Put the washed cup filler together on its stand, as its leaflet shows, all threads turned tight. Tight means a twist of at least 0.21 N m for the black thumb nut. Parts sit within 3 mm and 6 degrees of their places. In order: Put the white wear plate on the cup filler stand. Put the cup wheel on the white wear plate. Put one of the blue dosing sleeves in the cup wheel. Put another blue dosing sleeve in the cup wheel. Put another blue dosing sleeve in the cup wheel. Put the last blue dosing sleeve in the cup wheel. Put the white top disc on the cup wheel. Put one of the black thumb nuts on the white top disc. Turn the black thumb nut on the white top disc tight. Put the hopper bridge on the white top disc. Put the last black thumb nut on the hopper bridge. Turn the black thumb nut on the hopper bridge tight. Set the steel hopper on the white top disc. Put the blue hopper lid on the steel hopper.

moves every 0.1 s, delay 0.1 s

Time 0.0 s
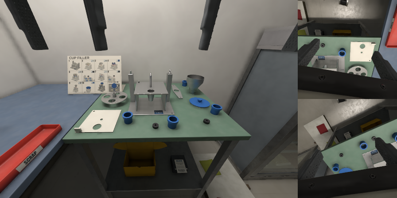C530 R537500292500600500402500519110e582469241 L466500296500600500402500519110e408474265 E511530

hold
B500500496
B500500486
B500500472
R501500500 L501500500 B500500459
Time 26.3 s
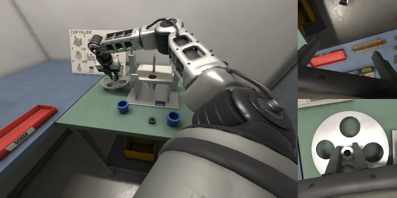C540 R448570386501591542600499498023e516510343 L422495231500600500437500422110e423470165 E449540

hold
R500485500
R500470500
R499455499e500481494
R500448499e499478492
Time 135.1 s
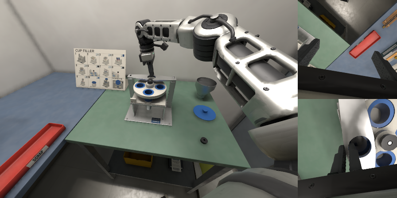C540 R504562377518598497486500401008e539508321 L434496269500600500407500463110e401470211 E478540

hold
R500500499500500500516
hold
hold
hold
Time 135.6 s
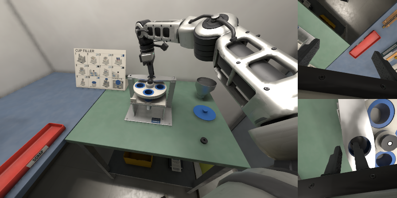C540 R504562376518598498486500401024e539508321 L434496269500600500407500463110e401470211 E478540

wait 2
R501487499500499500500
R503475497500497500500
R510472488500489501500
R519479478500481501522
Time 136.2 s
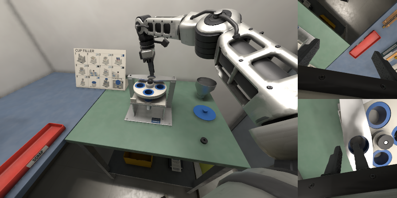C540 R505557376518598498487500401024e540505321 L434496269500600500407500463110e401470211 E478540

R526488473500476502500
R527498470500474503500
R527503469499473503500
R527505468498472502500
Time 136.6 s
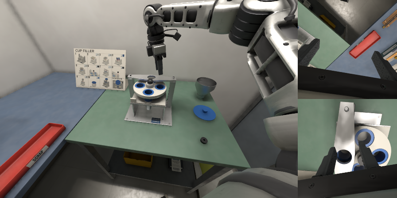C540 R514551365515599504520501402046e562498317 L434496269500600500407500463110e401470211 E478540

R527509468498472502500
R527515468498472502500
R527522468498473502500
R527527468498473501500e541519482
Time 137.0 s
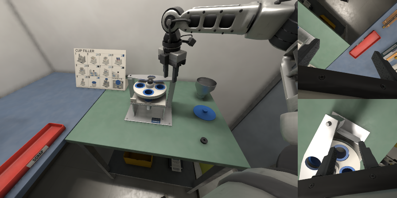C540 R525555352509599507558501418046e583501311 L434496269500600500407500463110e401470211 E478540

R527531468498473501500e539522480
R527533467497472501500e537525478
R527534467497472501500
R527533467497473501500
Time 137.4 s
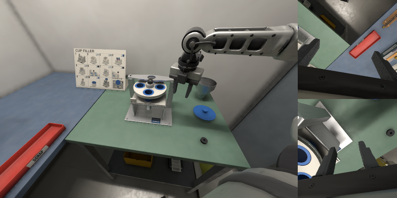C540 R537568338504600507586500448046e600510303 L434496269500600500407500463110e401470211 E478540

R527533467497473501500
R527534467498473500500
R527534467498473500500
R528533468497473500500
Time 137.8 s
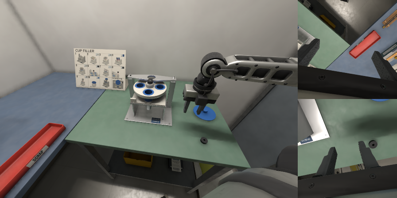C540 R549582323500600505599501486046e613524289 L434495269500600500407500463110e401470211 E478540

R527533468497473499500
R526534469498474499500e514516458
R520532476498480499500e509509468
R513527486499488499500e504500484
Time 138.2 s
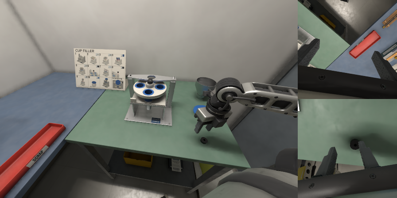C540 R560597310499600501597500526046e621535271 L434495269500600500407500463110e401470211 E478540

R505516495500494500500
R502507498
R500501500
hold
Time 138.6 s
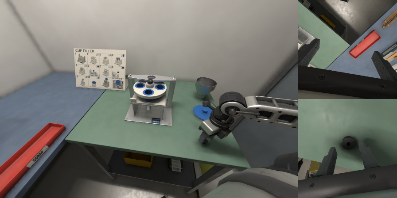C540 R563604306500600500593500537046e622535266 L434496269500600500407500463110e401470211 E478540

hold
R500505502
R501511504
R501514503499501499500
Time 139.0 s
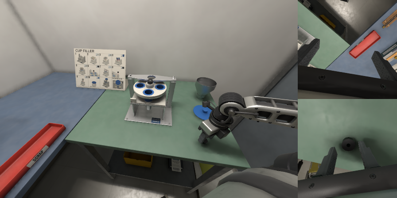C540 R563606306500600500593500537046e622535267 L434496269500600500407500463110e401470211 E478540

R501514502
R500510501500500500500
R500504500
hold
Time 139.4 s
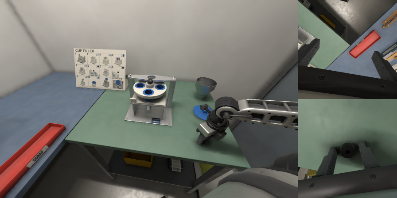C540 R564611307500600499593500536046e622534271 L434496269500600500407500463110e401470211 E478540

R500500500500500500476
hold
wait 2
R500499500500500500492
hold
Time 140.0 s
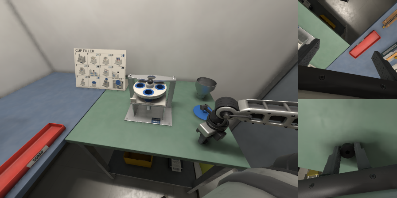C540 R564611307500600499593500536029e622534271 L434496269500600500407500463110e401470211 E478540

R500500500
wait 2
R499486501500498500500
R498472504500494500500
R494463512500483500500
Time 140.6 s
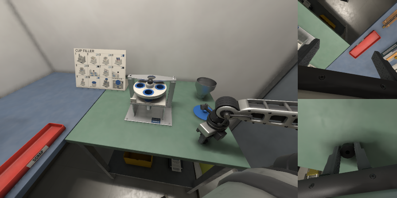C540 R563609307500600500593500537029e622534270 L434496269500600500407500463110e401470211 E478540

R489461520500471500500
R486464525500464500500
R485470527500461500500
R485473527500460500500
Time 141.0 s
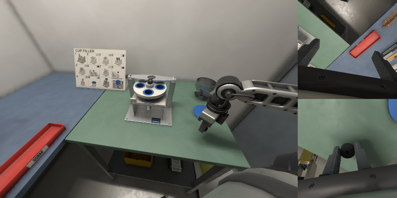C540 R560593315500600500573500568029e620532276 L434496269500600500407500463110e401470211 E478540

R485474527500460500500
R486474527500461500500
R485474527500461500500
R485474527500461500500
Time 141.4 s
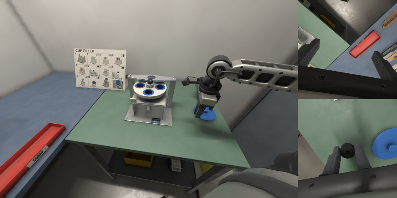C540 R553581326500600500523500597029e614527288 L434496269500600500407500463110e401470211 E478540

R485474527501460500500
R485474528501460500500e482485521
R486474527500460500500e480482520
R486474527500461500500
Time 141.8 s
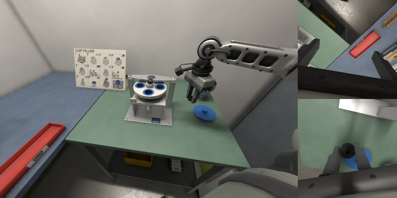C540 R547570338500600500465500594029e607521298 L434496269500600500407500463110e401470211 E478540

R485474527500461500500
R485474527501460500500
R485475527501460500500
R485476527501460500500
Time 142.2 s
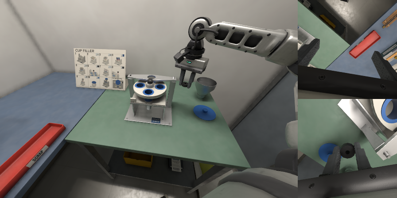C540 R541559350500600500419500559029e597515306 L434495269500600500407500463110e401470211 E478540

R485478527500460499500
R486483527500461499500
R487491525500464500500e475492512
R491507517501475500500
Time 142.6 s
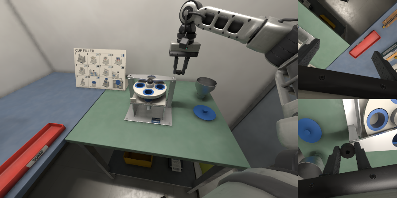C540 R534549361500600500400500505029e586511313 L434495269500600500407500463110e401470211 E478540

R496518508501487500500
R499516502
hold
hold
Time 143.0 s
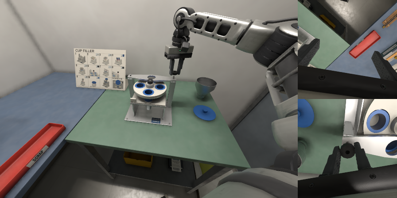C540 R532554366500600500402500480029e582512315 L434496269500600500407500463110e401470211 E478540

hold
R500502500
R500504499
R500507499
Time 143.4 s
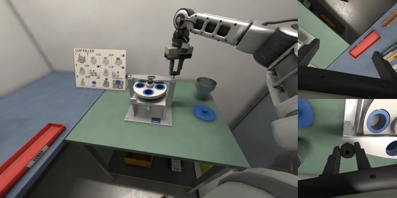C540 R532555366500600501402500481029e582512316 L434496269500600500407500463110e401470211 E478540

R500508500
R500506500
hold
hold
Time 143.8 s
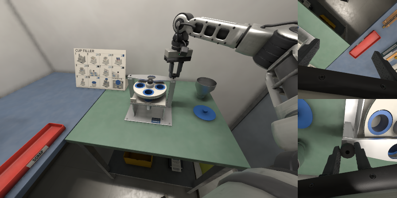C540 R532557366500600500402500481029e583513316 L434496269500600500407500463110e401470211 E478540

hold
R500502500
R500504500500504500500
R500504500500523500500
R500502500500544500500
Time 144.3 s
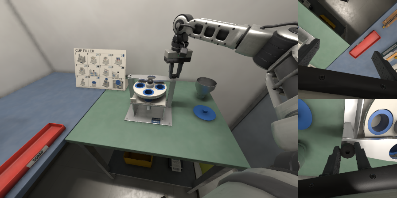C540 R532558366500600501401500487029e583513316 L434496269500600500407500463110e401470211 E478540

R500501500500554500500
R500501500499556501500e500496499
R501501500500556501500
R501501499500556500500
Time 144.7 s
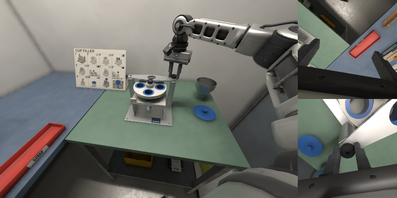C540 R532558366500600500420500560029e583513316 L434496269500600500407500463110e401470211 E478540

R501501499500556500500
R501501499500556500500
R501501499500556500500e501496498
R502501498500557500500
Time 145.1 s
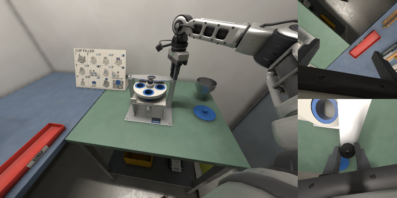C540 R531559366500600500490500600029e583512315 L434496269500600500407500463110e401470211 E478540

R502501498500557500500
R502501498500556500500
R502501497500556500500e501495498
R501501497500556500500
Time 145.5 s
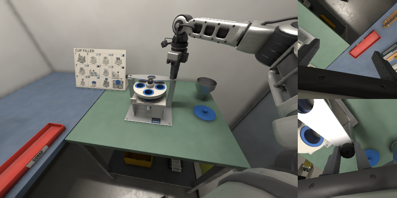C540 R532558366500600501567500574029e582511315 L434496269500600500407500463110e401470211 E478540

R501501497499556500500
R501501497499556500500
R501501496499556500500
R500501496499556501500e501495498
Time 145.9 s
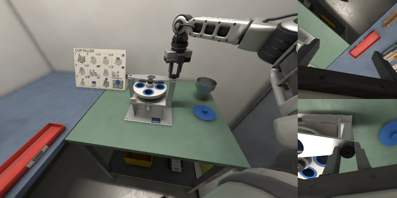C540 R532558367500600501600500501029e582509314 L434495269500600500407500463110e401470211 E478540

R500501496499556501500
R500501496499556501500
R499501496499556501500
R499501497499556501500
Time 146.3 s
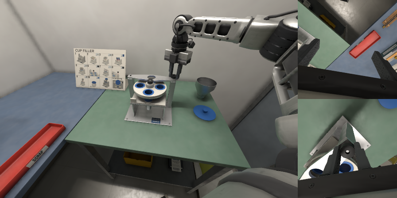C540 R532559366501600501568500427029e582507314 L434496269500600500407500463110e401470211 E478540

R499501497499556501500e500495498
R499501497500556501500
R499501498500556501500
R498501498500553501510
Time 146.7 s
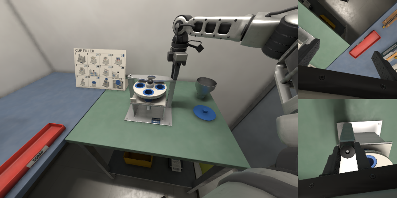C540 R532559366500600500492500400029e582505314 L434496269500600500407500463110e401470211 E478540

R498501498500534501509
hold
hold
hold
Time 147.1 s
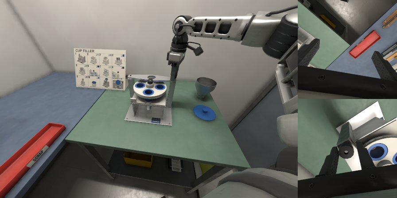C540 R532559366500600500454500411038e582505314 L434496269500600500407500463110e401470211 E478540

hold
R500500500500478500500
R500500500500457500500
R501500500500448500500e500500500
R500500500500447500500
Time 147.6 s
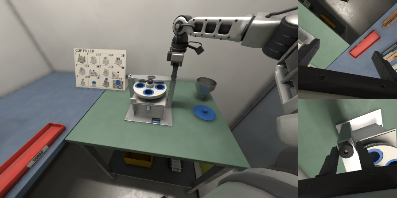C540 R532559366500600500483500401038e582506314 L434496269500600500407500463110e401470211 E478540

R500500500500447500500
R500500500500447500500
R500500501501447500500
R500500500501447500500
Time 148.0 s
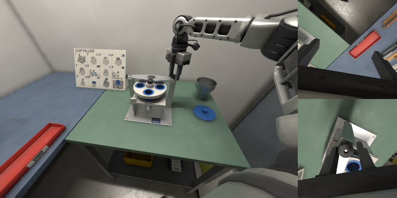C540 R532559366500600500557500418038e582507314 L434495269500600500407500463110e401470211 E478540

R500501500500447500500
R500500500500447500500
R500500500500447500500e500501500
R500500500500447500500
